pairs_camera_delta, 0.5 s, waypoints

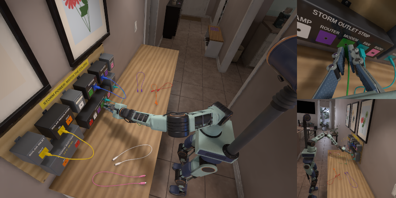R -306 52 1071, -76 -19 63, 22 -98 -3, 10. Base. Camera 992, 7 -70 -71

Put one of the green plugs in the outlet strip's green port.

position x=-14 y=-4 z=+2 rotation rx=+0.0 ry=+0.0 rz=-0.3 grip=-10 | base forward=-1 left=+0 turn_left=+0.0
